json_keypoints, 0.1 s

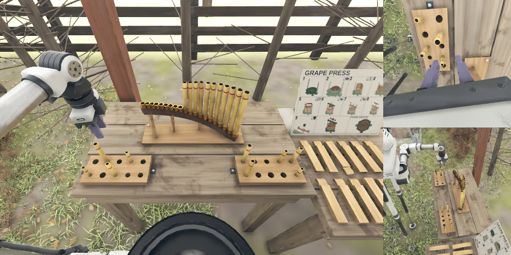R 624 294 191, 1 -1 -100, 99 17 1, 34. Base. Head 0 49. Camera 248 0 631, 66 0 -75, 0 -100 0
{"arm": {"points": [623.3, 294.7, 310.7, 597.8, 289.4, 190.5, 651.0, 298.4, 191.0]}, "base": [0.0, 0.0, 0.000], "head": [-0.002, 0.851]}

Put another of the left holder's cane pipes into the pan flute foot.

{"arm": {"points": [607.6, 320.3, 293.7, 581.9, 315.2, 173.6, 635.1, 324.5, 173.9]}}
